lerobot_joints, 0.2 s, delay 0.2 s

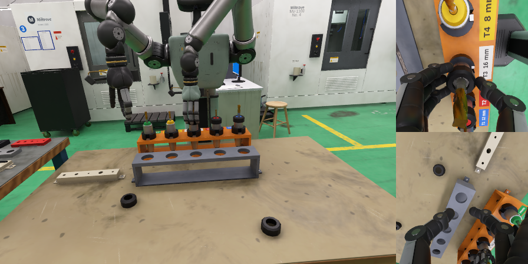R joints 131 28 -134 86 -70 36 -69, 597 -258 268, 0 1 -100, -87 -49 -1, 23, tips 0 -21 145, 23 103 129, 0 20 147, -23 103 129. L joints 140 -9 -129 117 -28 27 -155, 384 -48 170, 0 0 -100, -99 12 0, 47, tips 0 31 145, 23 -23 145, 0 -33 147, -23 -25 146. Torso joints 676. Base. Camera 1265 -27 450, -93 0 -36, 2 100 -5
{"right_j1.pos": 130.7, "right_j2.pos": 28.5, "right_j3.pos": -134.0, "right_j4.pos": 86.0, "right_j5.pos": -70.2, "right_j6.pos": 36.5, "right_j7.pos": -69.2, "right_grip.pos": 18, "right_thumb_x.pos": 0.0, "right_thumb_y.pos": -21.5, "right_thumb_z.pos": 145.0, "right_index_x.pos": 23.0, "right_index_y.pos": 102.7, "right_index_z.pos": 129.1, "right_middle_x.pos": 0.0, "right_middle_y.pos": 19.5, "right_middle_z.pos": 146.9, "right_ring_x.pos": -23.0, "right_ring_y.pos": 102.7, "right_ring_z.pos": 129.1, "left_j1.pos": 140.4, "left_j2.pos": -8.6, "left_j3.pos": -129.4, "left_j4.pos": 117.0, "left_j5.pos": -28.1, "left_j6.pos": 26.7, "left_j7.pos": -154.5, "left_grip.pos": 37, "left_thumb_x.pos": 0.0, "left_thumb_y.pos": 31.0, "left_thumb_z.pos": 144.9, "left_index_x.pos": 23.0, "left_index_y.pos": -22.8, "left_index_z.pos": 145.1, "left_middle_x.pos": 0.0, "left_middle_y.pos": -33.4, "left_middle_z.pos": 146.6, "left_ring_x.pos": -23.0, "left_ring_y.pos": -24.8, "left_ring_z.pos": 145.7, "t1.pos": 676.1, "forward.pos": 0.0, "left.pos": 0.0, "turn_left.pos": 0.0}

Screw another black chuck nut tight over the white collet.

{"right_j1.pos": 130.7, "right_j2.pos": 28.4, "right_j3.pos": -134.0, "right_j4.pos": 85.9, "right_j5.pos": -70.1, "right_j6.pos": 36.5, "right_j7.pos": -69.3, "right_grip.pos": 18, "right_thumb_x.pos": 0.0, "right_thumb_y.pos": -21.7, "right_thumb_z.pos": 144.9, "right_index_x.pos": 23.0, "right_index_y.pos": 102.4, "right_index_z.pos": 129.4, "right_middle_x.pos": 0.0, "right_middle_y.pos": 19.6, "right_middle_z.pos": 146.9, "right_ring_x.pos": -23.0, "right_ring_y.pos": 102.8, "right_ring_z.pos": 129.3, "left_j1.pos": 138.8, "left_j2.pos": -7.2, "left_j3.pos": -127.8, "left_j4.pos": 116.6, "left_j5.pos": -31.3, "left_j6.pos": 26.6, "left_j7.pos": -140.8, "left_grip.pos": 50, "left_thumb_x.pos": 0.0, "left_thumb_y.pos": 41.9, "left_thumb_z.pos": 144.7, "left_index_x.pos": 23.0, "left_index_y.pos": -35.7, "left_index_z.pos": 146.1, "left_middle_x.pos": 0.0, "left_middle_y.pos": -41.2, "left_middle_z.pos": 146.6, "left_ring_x.pos": -23.0, "left_ring_y.pos": -38.2, "left_ring_z.pos": 145.7, "t1.pos": 676.1, "forward.pos": -0.1, "left.pos": 0.0, "turn_left.pos": 0.0}
